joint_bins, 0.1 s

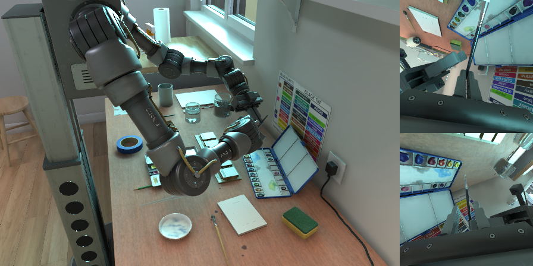R joints 22 28 -33 95 -43 -21 70, 559 -101 165, 49 68 -54, -52 73 44, 30. L joints 40 5 -39 66 -56 -12 28, 585 -89 198, 18 -85 -49, 97 25 -6, 4. Torso joints 853. Base. Camera 94 -1004 786, 23 82 -53, 96 -28 0

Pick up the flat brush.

129 128 128 128 127 129 129 69 130 127 128 123 125 133 126 0 128 128 128 128
